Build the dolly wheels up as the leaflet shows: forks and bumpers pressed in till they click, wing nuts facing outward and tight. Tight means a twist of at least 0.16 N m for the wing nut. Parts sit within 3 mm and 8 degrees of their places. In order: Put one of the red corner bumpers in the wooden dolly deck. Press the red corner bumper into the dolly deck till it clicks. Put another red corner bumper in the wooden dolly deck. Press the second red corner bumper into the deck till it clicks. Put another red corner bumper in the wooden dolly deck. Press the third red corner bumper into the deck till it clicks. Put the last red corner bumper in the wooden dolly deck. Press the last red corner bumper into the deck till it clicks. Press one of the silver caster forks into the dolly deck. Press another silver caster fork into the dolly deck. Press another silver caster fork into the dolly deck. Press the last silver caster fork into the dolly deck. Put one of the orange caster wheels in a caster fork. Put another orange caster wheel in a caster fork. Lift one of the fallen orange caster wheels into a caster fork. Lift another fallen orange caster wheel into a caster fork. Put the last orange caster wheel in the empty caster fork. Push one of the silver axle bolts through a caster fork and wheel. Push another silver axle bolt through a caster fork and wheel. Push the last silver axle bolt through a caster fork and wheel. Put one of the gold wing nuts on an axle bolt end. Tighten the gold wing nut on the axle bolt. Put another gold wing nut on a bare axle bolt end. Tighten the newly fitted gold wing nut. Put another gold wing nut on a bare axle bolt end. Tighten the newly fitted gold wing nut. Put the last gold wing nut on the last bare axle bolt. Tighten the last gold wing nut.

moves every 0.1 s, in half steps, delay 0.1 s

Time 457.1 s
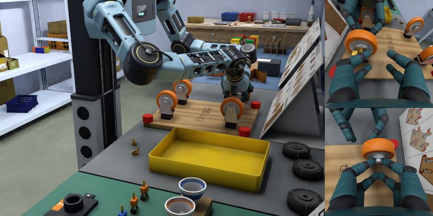C520 R567600553525576559592499462012t518486630i519514630m481505630r481494630e485553485 L566600576457549424410480539033t518525631i519476630m481475631r481525631e522568653

Rt500520490i500470483m500469478r500531478 Li500498501
Ri500469482m500468477r500532477
Rt500521489i500468480m500467475r500532476 Li500497502
Ri500467480m500467474r500533475 Li500496502
Rt500522488i500466479m500466473r500534474
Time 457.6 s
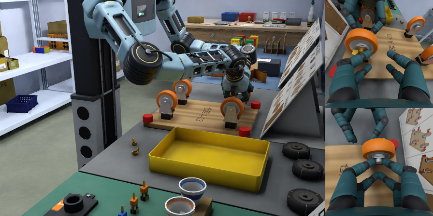C520 R567600553526576559592499462011t518486629i519514630m481504630r481495630e485553485 L566600576457548424410481539031t518525631i519478630m481475631r481525631e522568653

Rt500523488i500465478m500465472r500535473 Li500495502
Rt500523487i500464477m500464471r500536472 Li500494502
Rt500524487i500464476m500464470r500536471
Rt500525486i500463474m500463468r500537469 Li500493502
hold
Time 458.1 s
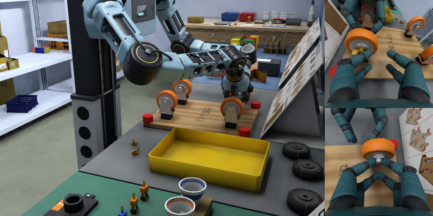C520 R567600553526576559592499461011t518486629i519514630m481504630r481495630e485553485 L566600576457548424410481539031t518525631i519477631m481475631r481525631e522568653

Rt500526485i500461472m500462466r500538467 Li500493502
Ri500460471m500461465r500539466 Li500492502
hold
hold
R498504498i500462473m500463468r500537468 L497498504t500496500i500502501m500504500r500495500
R497504495t500516492i500474486m500477483r500523483 L499490508i500504501
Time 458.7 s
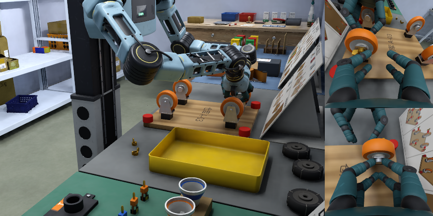C520 R567600553526576559592499461011t518486629i519514630m481504630r481495630e485553485 L566600576457548424410481539032t518525631i519477631m481475631r481525631e522568653

R495504493t500501499i500494498m500502497r500499497 L505486521t500496500i500504500m500505500r500495500
R494502489t500494502i500506502m500515501r500486501 L511482536t500496500i500505500m500504500r500495500
R489494480t500493502i500507502m500515502r500486502 L519476551t500497499i500506498m500505499r500495499
R484482469t500494502i500508502m500513502 L520466558t500487496i500521492m500519493r500480493
R481456463i500505501 L515442537503500496500t500496499i500508498m500507498r500492498
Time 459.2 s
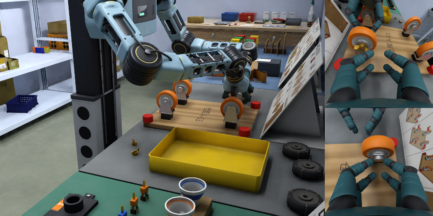C520 R566600550525577559592499462023t518480631i519519631m481517631r481483631e484553484 L569597583457549424410480538015t518517630i519486630m481484630r481515630e523566657

R482436459499502504500t500499500i500501500r500497500 L503418505505500491500t500488496i500518492m500518493r500482492
R488430460502516514500t500501500 L495392467510500485500t500505503i500490504m500492504r500509504
R492436458503536531500e504468474 L487376439513500484500i500489504m500491504r500510504
R499440453505556547500e511466479 L483384409513500482500r500511504
R502442448506572557500e517464482 L479406384513500482500
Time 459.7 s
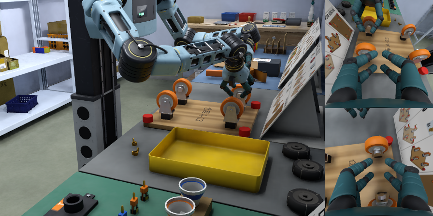C520 R564589543524578557587508452025t518480632i519521631m481520631r481480631e482549478 L569580580461557427409484537012t518515631i519487630m481486630r481514630e525564659

R503446440505582563500e517466484 L474444363513500482500
R504454432505588563500e514468486 L472480352513502482500t500501500
R503466424503592563500 L471526356513502480500
R504474420503594561500 L473566369513502480500
R504484418501594559500 L478604393513500480500
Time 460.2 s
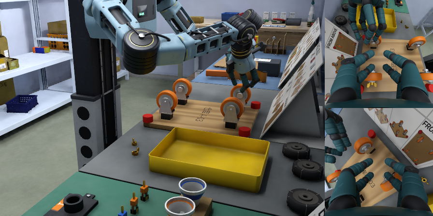C520 R565580528519587546533539414024t518480632i519520631m481520631r481480631e484542475 L564575551468569435407493537019t518518631i519483631m481483631r481517631e534563642

R504490418500596555500 L482624418513500480500
R506498418498596552500 L486620445511500481500
R506504418497598550500 L489598464508500485500
R506514420495600548500 L493564481505500491500
R506522422493602545500e512486500 L495536491
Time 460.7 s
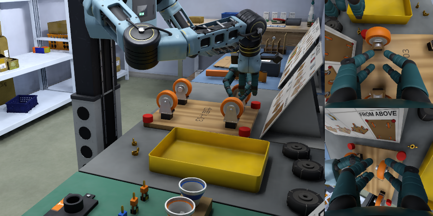C520 R566579513513592537467539414024t518480632i519520631m481520631r481480631e485539474 L562594539475576440407499537019t518518631i519483631m481483631r481517631e532565635

R505536428492602541500
R504546436490600539500 L498506502500500498500
R501550450491592533500 L498502502
R505546464490580527500e513552548
R504546472491572521500e516598595
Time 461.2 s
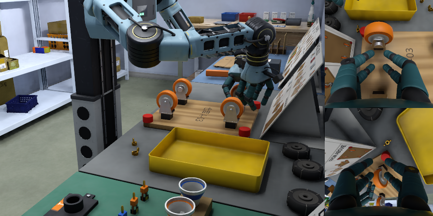C520 R568588499508597524411517458024t518480632i519520631m481520631r481480631e488539475 L562597539476577440407500537019t518518631i519483631m481483631r481517631e532566634

R504554474489578521500e525628655
R499568469489590523500e535616695
R488572472490588525500e540578690
R483568479490576523500e539538658
R481550491491550519500e527512603
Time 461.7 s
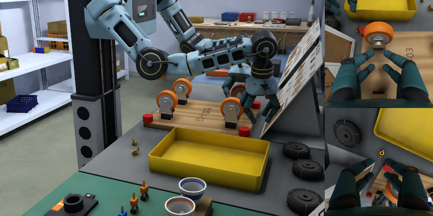C520 R570597494506598516400506504024t518480632i519520631m481520631r481480631e492557500 L562597539476577440407500537019t518518631i519483631m481483631r481517631e532566634

Re518502557
R492512501
hold
hold
hold
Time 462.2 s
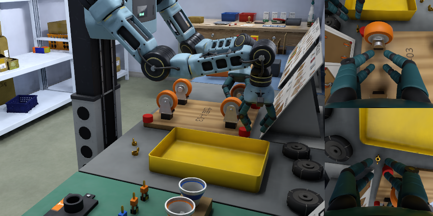C520 R568602493502599512402499521024t518480632i519520631m481520631r481480631e496559513 L562597539476577440407500537019t518518631i519483631m481483631r481517631e532566634

hold
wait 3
L499498504
hold
hold
L498500502
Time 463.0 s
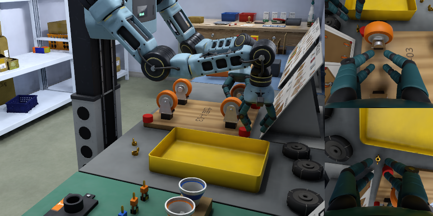C520 R568602493502599512402500520024t518480632i519520631m481520631r481480631e496559513 L562597539476577440407500537019t518518631i519483631m481483631r481517631e532566634

hold
hold
R504512503499478508500t500503499i500497499m500497499r500502499
R509528505500456514500t500508497i500490497m500490497r500509497
R511544508499448518500t500504499i500495499m500495499r500505499
R509554505500454516500t500507497i500489496m500489496r500511496
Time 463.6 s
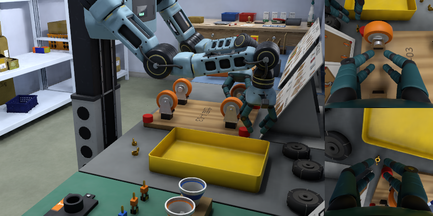C520 R569604493496599511400495508015t518484630i519516630m481516630r481484630e498557512 L562597539476577440407500537019t518518631i519483631m481483631r481517631e532566635

R503550505499470510500t500497502i500503502m500504502r500497502
R500544502
R498536502t500495502
R498532502i500504501
R498524502 L498498500
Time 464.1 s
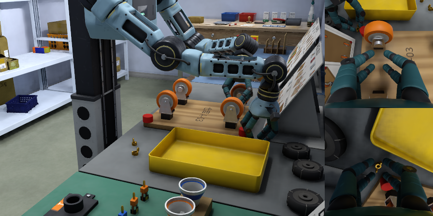C520 R570614494488599510401489491018t518483631i519517631m481517631r481483631e503551510 L562597539476577440407500537019t518518631i519483631m481483631r481517631e532566635

R498516502
hold
hold
hold
hold
R496502499t500505500i500495500m500494500r500505500
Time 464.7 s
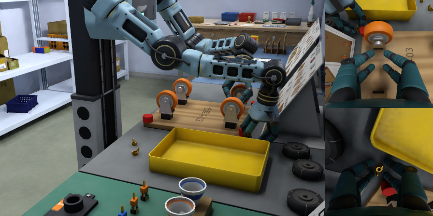C520 R570616494489599510401490491020t519482631i519518631m481518631r481482631e503550510 L562597539476577440407500537019t518518631i519483631m481483631r481517631e532566634

hold
Ri500495500r500505500
R496502501t500504500i500495500m500494500r500506500
Rt500504501i500495500m500494500r500505500
Rt500504501i500495500m500494500r500506500
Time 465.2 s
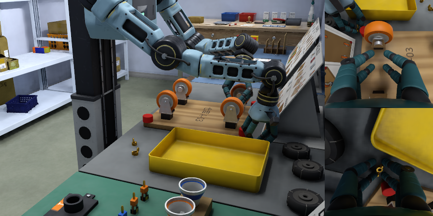C520 R570617494489599509401490491008t518488631i519512631m481511631r481488631e503550510 L562597539476577440407500537019t518518631i519483631m481483631r481517631e532566634

Rt500504501i500495500m500494500r500506500
Rt500505500i500495500m500499500r500501500
Rt500502499i500497499m500495498r500504498
R496500499t500504497i500493496m500490495r500509495
R496494499t500507495i500488493m500485492r500515492
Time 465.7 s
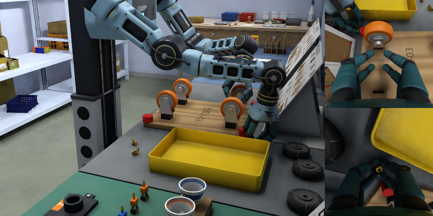C520 R570617494489599509401490491000t518493631i519507631m481508632r481491632e503550510 L562597539476577440407500537019t518518631i519483631m481483631r481517631e532566634

R496484499t500509495i500486492m500483491r500517491
R496470501t500503499i500495498m500492496r500508497
R496458501t500501500i500498499m500495498r500505498
R498446502t500499500i500499499
R498442502
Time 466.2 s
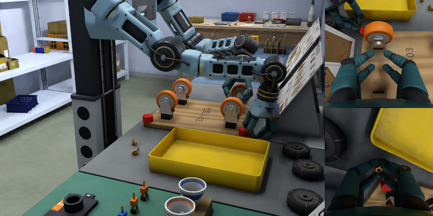C520 R570611494489599510401490491000t518493630i519507630m481507631r481492631e502551510 L562597539476577440407500537019t518518631i519483631m481483631r481517631e532566634

R496454501t500501500
R496472501
hold
Rt500502499i500497499
hold
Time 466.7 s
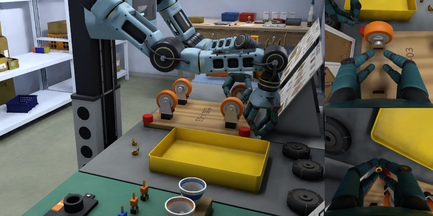C520 R570606494489599510401489491000t518493630i519507630m481507631r481492631e502551510 L562597539476577440407500537019t518518631i519483631m481483631r481517631e532566634

hold
R492496501509480493500 L502468516502492500500
R488492500516460486500 L505432533502486500500
R480490499526436478500 L510392552504476501500
R476488498531420470500 L514372569504472501500
R474488498534410465500 L519370588504468503500
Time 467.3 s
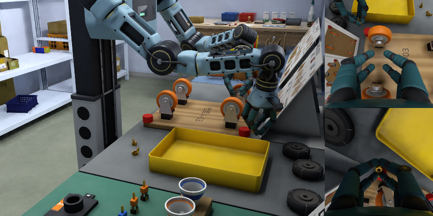C520 R568605494493598516405498470000t518493630i519507630m481507631r481492631e500554509 L563587544481577439405500530019t518518631i519483631m481483631r481517631e532566638

R474488498532408460500 L524380609504466503500
R474488498531408454500 L531406630504466503500
R474488498528410450500e458522467 L535430645504466503500
R472488500526410447500 L537458657504466503500
R472488498523412443500 L538476663502466502500e450484602
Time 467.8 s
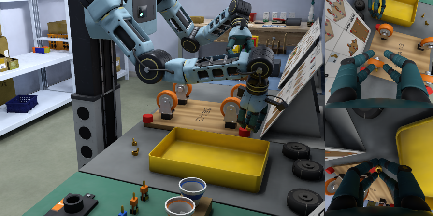C520 R564603494505593536443532424000t518493630i519507630m481507631r481492631e492559505 L570568566494578438400498507019t518518631i519483631m481483631r481517631e533562652

R472488498521414438500 L538492665502466502500
R474488498520416436500 L538500665502466502500
R474490498516418432500 L538506665502466502500
R474490498515420429500 L538512662500466502500
R474490498511424425500 L532514640500472502500
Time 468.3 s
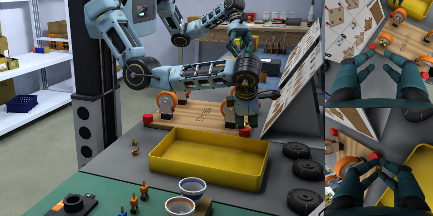C520 R560600494516583554510553416000t518493630i519507630m481507631r481492631e484563500 L578566598507578438401496484019t518518631i519483631m481483631r481517631e521559671

R474490498510426423500 L524514611500478502500
R474490498508430418500 L514510569
R474490498507432416500 L509506536502492500500
R474490498503436413500
R474490498501440411500
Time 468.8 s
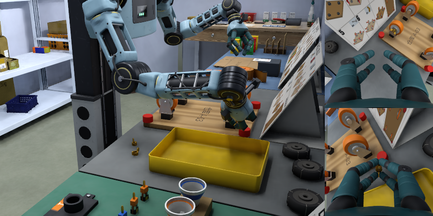C520 R555598494527566570575530442000t518493630i519507630m481507631r481492631e475566496 L582568615514578438404495473019t518518631i519483631m481483631r481517631e511558677

R474490498500444409500 L498500502
R474490500498448407500
R474490500496452404500
R474490500493454402500
R474490500491460400500
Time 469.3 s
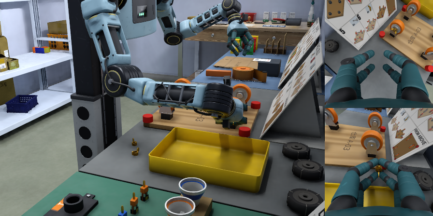C520 R551596495536549580593481470000t518493630i519507630m481507631r481492631e470568496 L582569615514578439404495472019t518518631i519483631m481483631r481517631e511558677

R474490500489464399500
R474492500489468397500
R474490500487472397500e480504499
R474490500487476395500e480504499
R476490500485482399500e484504502
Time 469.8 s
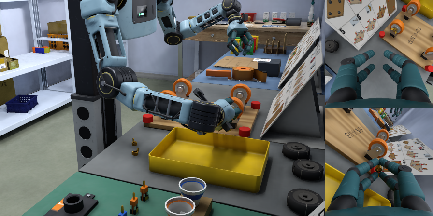C520 R546593495544525586558419494000t518493630i519507630m481507631r481492631e464570497 L582569615514578439404495472019t518518631i519483631m481483631r481517631e511558677

R478492501487488411500
R484494502490492430500
R490496500492496456500
R494498501497498477500
hold
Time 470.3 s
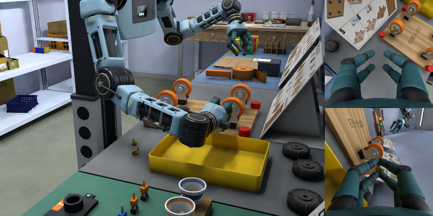C520 R543592495546511588518402502000t518493630i519507630m481507631r481492631e463571498 L582569615514578439404495472019t518518631i519483631m481483631r481517631e511558677

hold
hold
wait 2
L489492466500506500500
L480486430502514500500e535502481
L471482386502524498500
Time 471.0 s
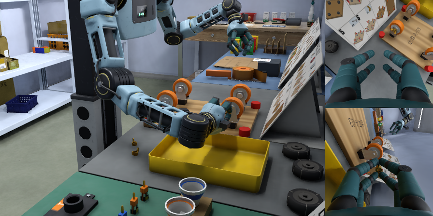C520 R543592495547510588516401502000t518493630i519507630m481507631r481492631e463571498 L581568612512578439403495474019t518518631i519483631m481483631r481517631e513558677

L465482359502530498500
L459486342500534498500
L456490338500534498500
L454496335498534498500
L454502335498536498500e565518392
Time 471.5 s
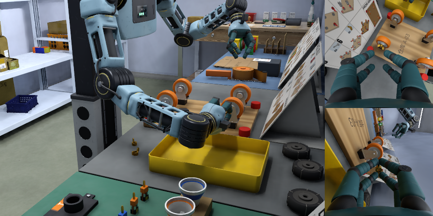C520 R543592495547510588516401502000t518493630i519507630m481507631r481492631e463570498 L575566586501579439400496493019t518518631i519483631m481483631r481517631e524559669

L456518338496536497500
L457536342496536497500
L459564354494536497500
L463592369494534497500
L468618392494534497500
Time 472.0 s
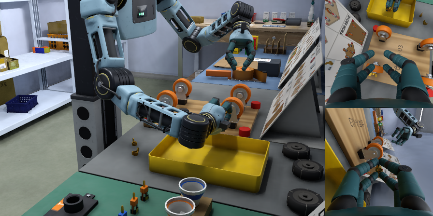C520 R543592495547510588516401502000t518493630i519507630m481507631r481492631e463571498 L566574553486578439402497519019t518518631i519483631m481483631r481517631e535563645

L473632411494534497500
L478622434494528497500
L485598453494522497500
L490562472
L494532487
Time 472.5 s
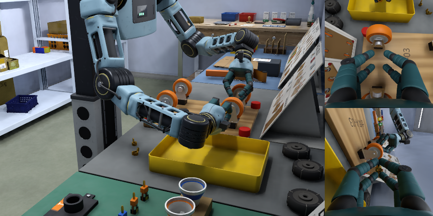C520 R543592495547510588516401502000t518493630i519507630m481507631r481492631e463571498 L563595540476577441407499536019t518518631i519483631m481483631r481517631e533565636

L497512495498502498500
hold
L498500502
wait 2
L501514490
L503524478
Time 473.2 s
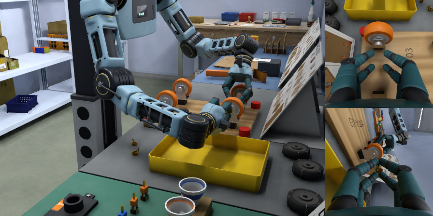C520 R543592495547509588516401502000t518493630i519507630m481507631r481492631e463570498 L562597539476577440407500537019t518518631i519483631m481483631r481517631e532565635

L501524470
L496514471
L489506480
L485502490
L483500491
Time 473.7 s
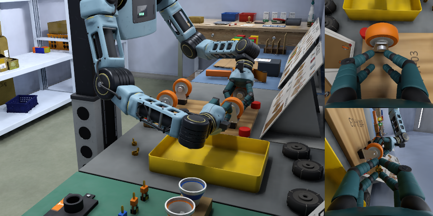C520 R543592494547510588516401502000t518493630i519507630m481507631r481492631e463571498 L562601534476577441407500537019t518518631i519483631m481483631r481517631e532565630

L485498490
L489498490
hold
hold
Lt501499499
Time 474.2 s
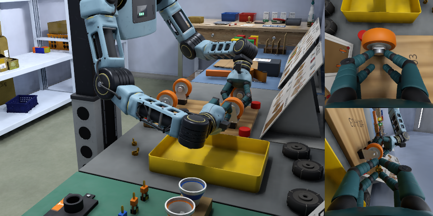C520 R543592495547510588516401502000t518493630i519507630m481507631r481492631e463570498 L560601532476577440407500537019t518518631i519482631m481483631r481517631e532566629

hold
hold
hold
hold
hold
